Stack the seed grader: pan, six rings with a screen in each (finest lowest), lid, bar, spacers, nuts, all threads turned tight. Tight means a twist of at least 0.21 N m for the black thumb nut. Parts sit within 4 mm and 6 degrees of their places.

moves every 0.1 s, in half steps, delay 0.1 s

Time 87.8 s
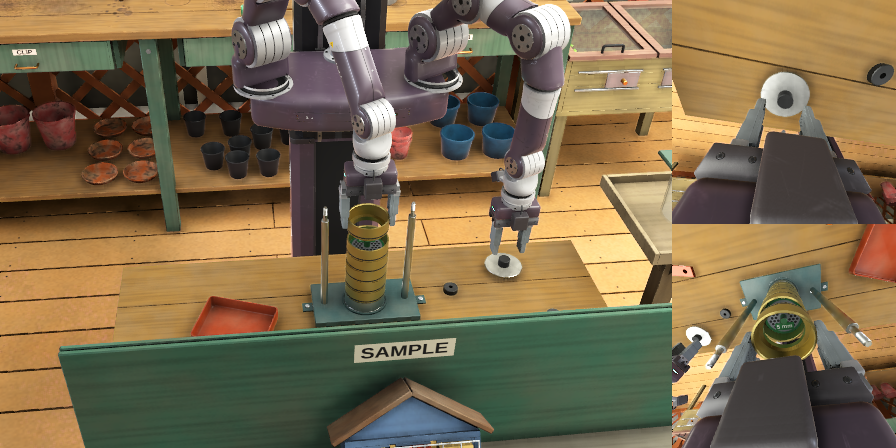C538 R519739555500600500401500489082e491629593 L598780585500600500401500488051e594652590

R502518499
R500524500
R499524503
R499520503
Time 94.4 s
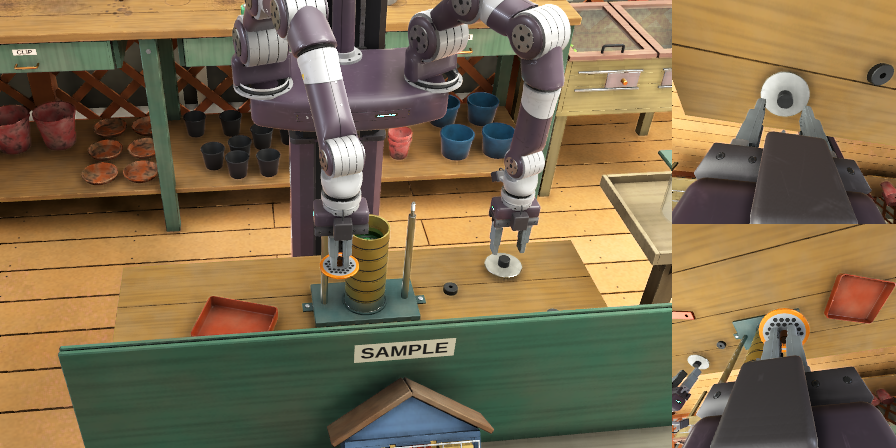C538 R507738531500600499401500490012e485635581 L598780585500600500401500488051e595652590

R545466589
R546482591
R540496583
R532502567
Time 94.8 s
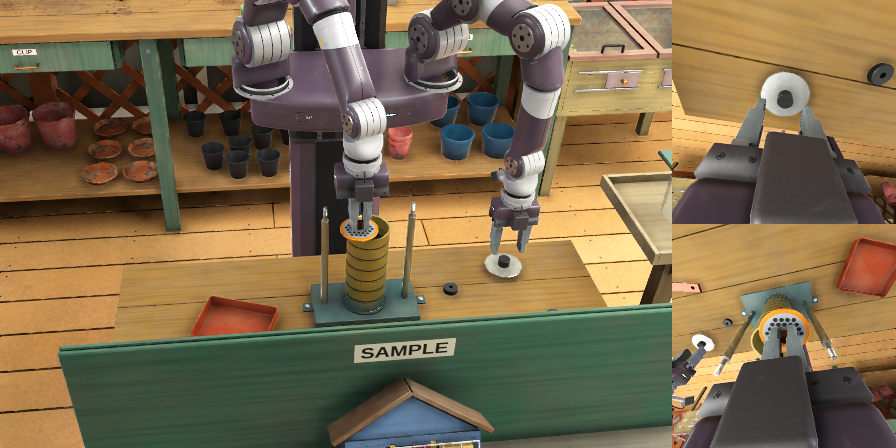C538 R516733549500600499401500489012e489627592 L598780585500600500401500488051e595652590

R519504540502498499500
R507502519
hold
hold
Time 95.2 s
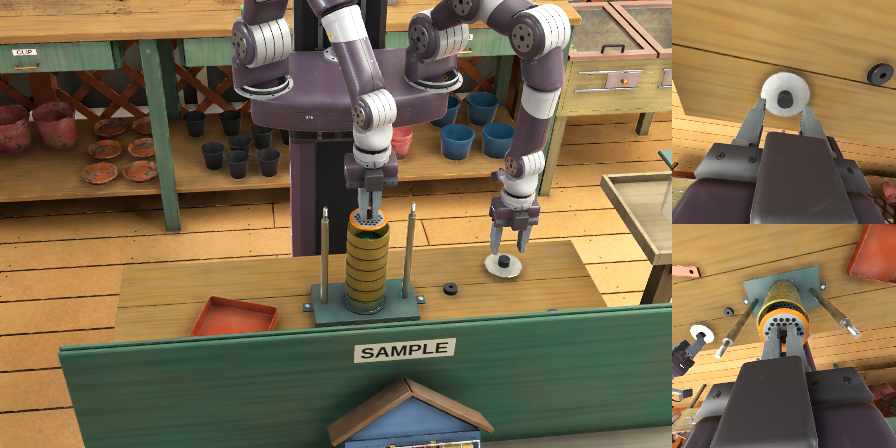C538 R519734554500600500401500488012e490626594 L598780585500600500401500488051e594652590

hold
R501508502 L497512499
R502520499 L495528498
R502530499 L495538498
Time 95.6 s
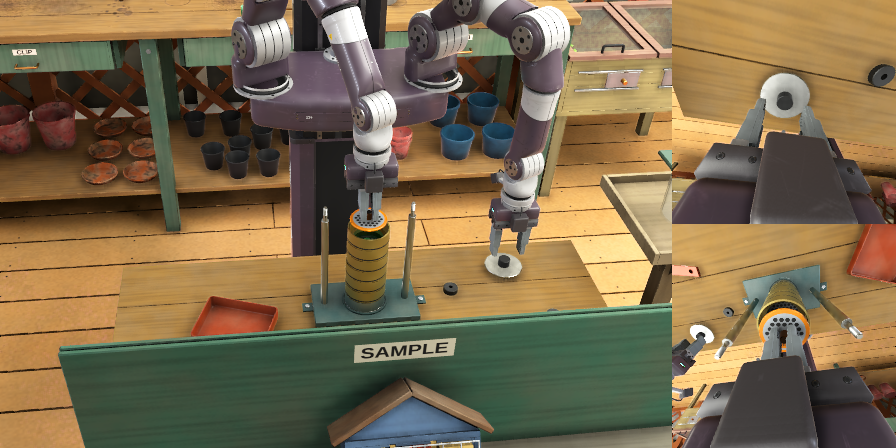C538 R519736554500600500401500488012e491628593 L597783584500600500401500488051e595655589

R498534501 L497536499
R498532501 L498532501
R496528502 L497524504
R499520503 L497512504
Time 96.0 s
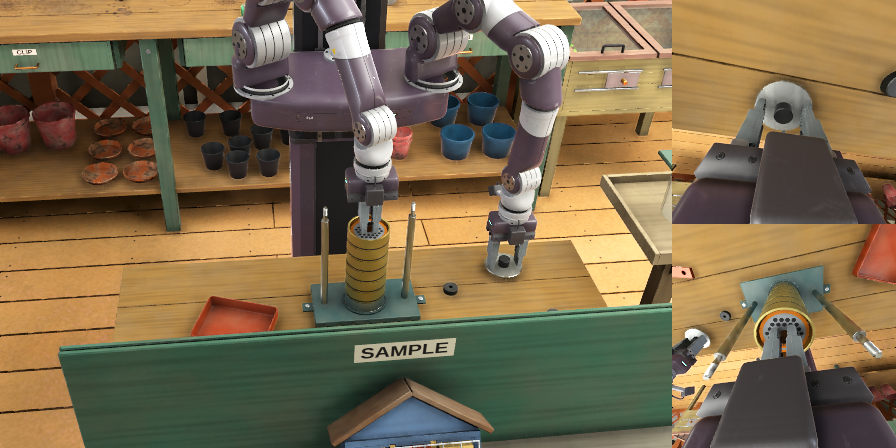C538 R519743554500600500401500488012e493632591 L597790584499600500401499488051e595662587

R497514504
R498508501
hold
hold
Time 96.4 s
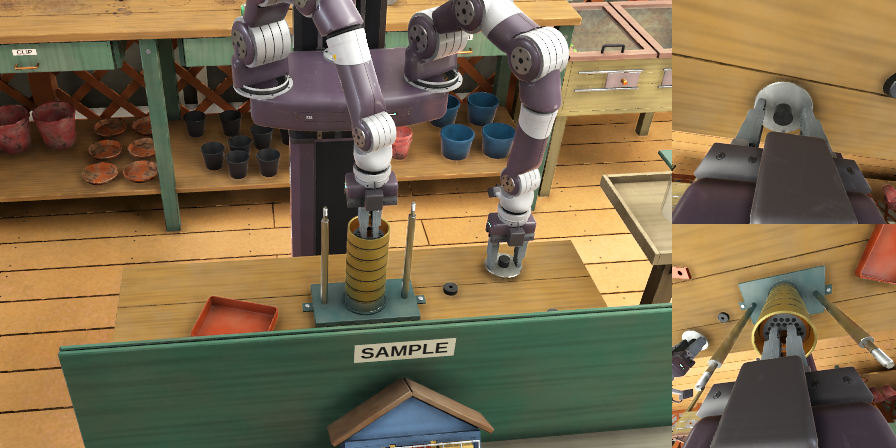C538 R519745554500600500401500488012e493633590 L597790584500600500401500488051e595663587

L498498501
L498494501
hold
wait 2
R498502501500500500517 L498498501500500500465
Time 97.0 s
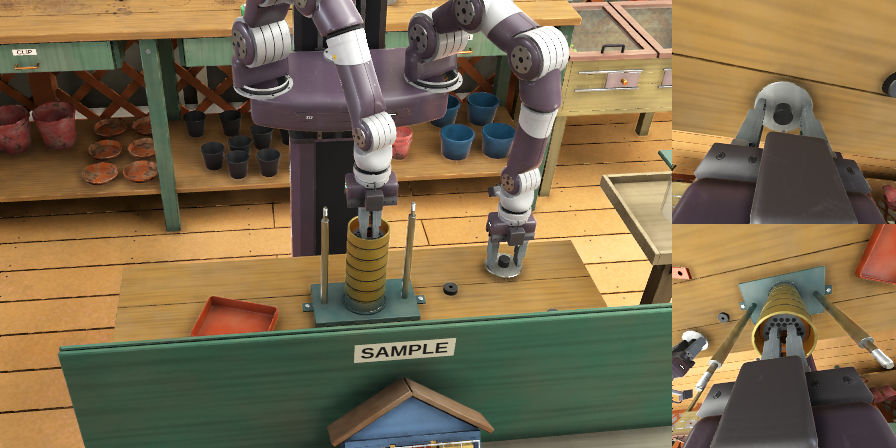C538 R519745554500600500401500488012e493633590 L597790584500600500401500488051e595662587

hold
hold
R497498504
R497494504 L497494504
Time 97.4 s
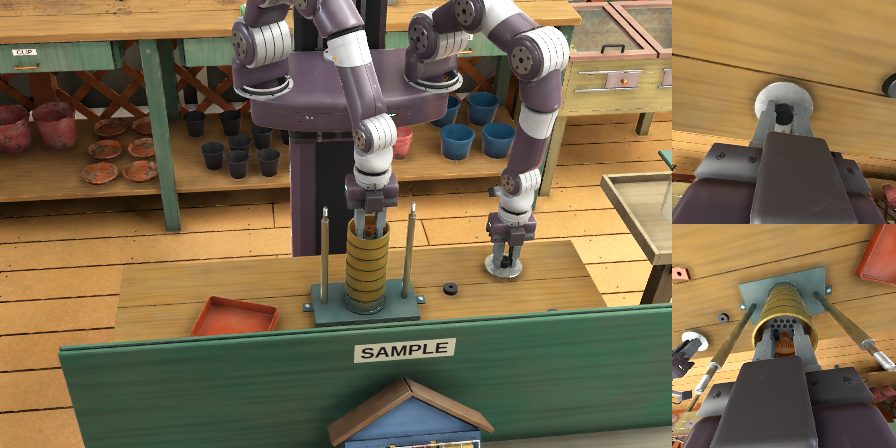C538 R519745553500600500401500488029e493633590 L597790584500600500401500488025e595662587

R497480504 L497480504
R495462504 L496460502
R487452515 L487436500
R476450529500498500511 L472420498
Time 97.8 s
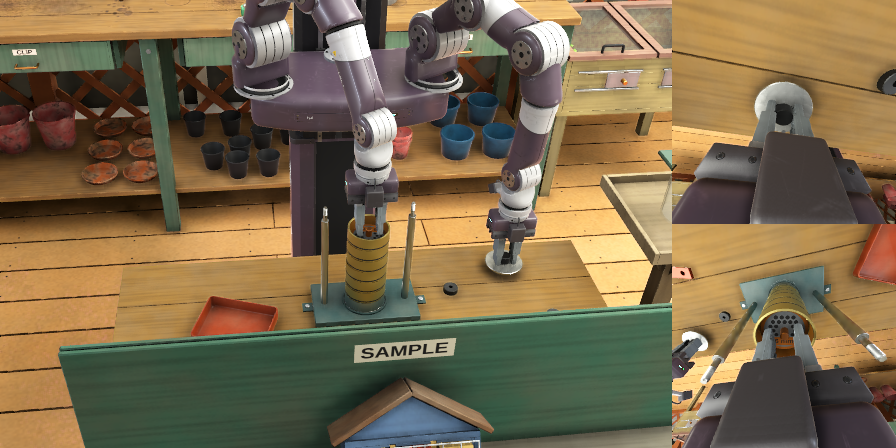C538 R519740554500600500401500488029e491629593 L597784584500600500401500488025e593655589

R456468552500496500500 L447418497
R437492568500494500500 L426422494
R427524571e463492533 L412428493e427432491
R426548562e474508515 L408434493
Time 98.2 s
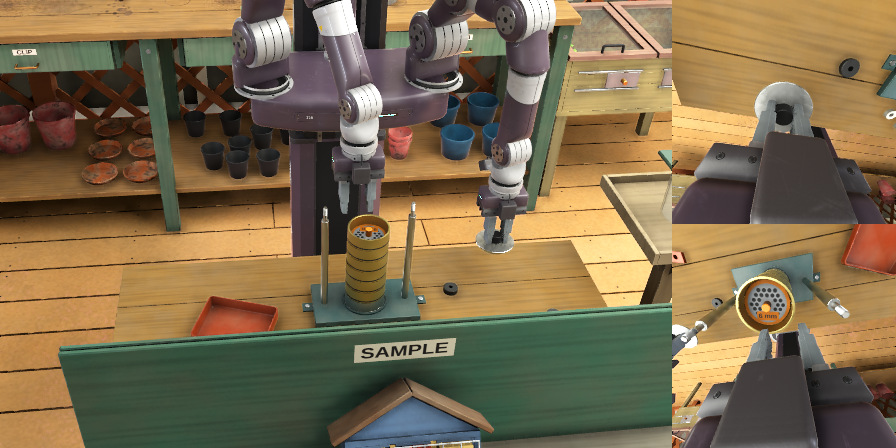C538 R509736565501600499401501485040e484623601 L586767582500600500401500488025e580639589

R430570549 L407438492
R437580535 L409442491
R450572526 L423454493
R463556520500502500500 L439462494501500502500
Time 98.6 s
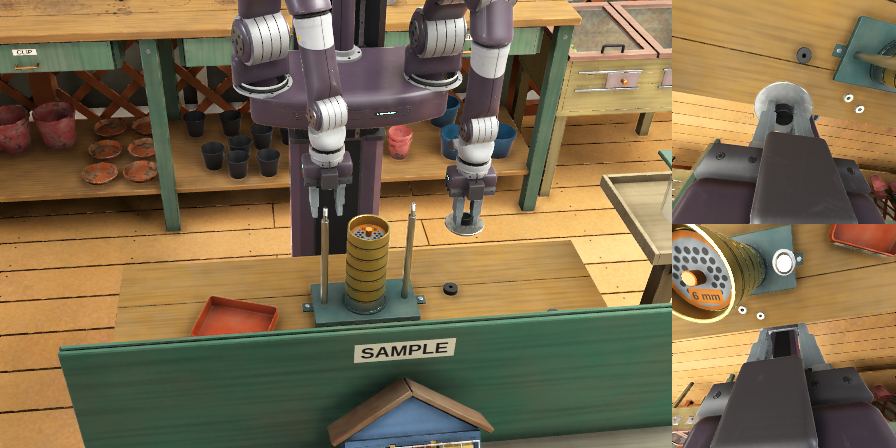C538 R495751574500600500401500485040e482629597 L567755580500600500401500488025e564627591

R469548515 L450466493
R471544514 L454468493
R477536511500502500500 L462474496500500500500
R482530509 L465478497
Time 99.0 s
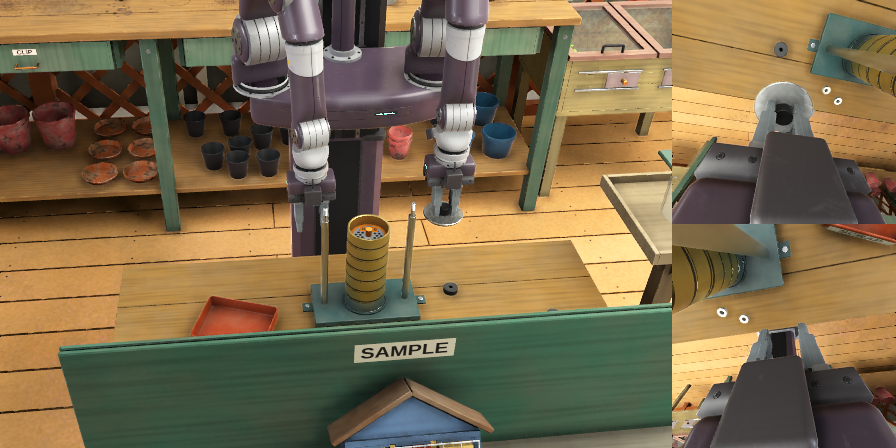C538 R489761577500600501401501486040e481636592 L557748579500600500401500488025e556622594

R484526508 L468480498
R484526508 L470480499
R484526508 L472482498
R482526509498502501500 L472482498
